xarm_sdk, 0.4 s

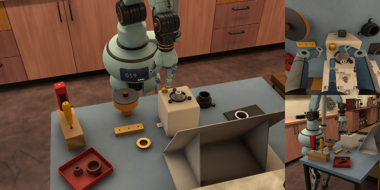R 339 125 192, 0 0 -100, 33 94 0, 39, tips 0 -27 147, 24 13 147, -24 13 146. Base. Camera 1325 11 886, -79 2 -61, 4 100 -3
arm.set_servo_cartesian([339.1, 124.7, 191.8, -179.9, 0.2, 160.6])
arm.set_gripper_position(230)
arm.move_thumb(0.0, -27.4, 147.0)
arm.move_index(23.7, 13.3, 146.6)
arm.move_middle(-23.8, 13.3, 146.5)
base.move(0.0, 0.0, 0.0)

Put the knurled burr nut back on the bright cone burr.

arm.set_servo_cartesian([339.3, 124.1, 164.7, -179.9, 0.2, 160.6])
arm.set_gripper_position(229)
arm.move_index(24.1, 13.8, 146.6)
arm.move_middle(-24.3, 13.4, 146.6)
base.move(-0.2, -0.1, 0.0)
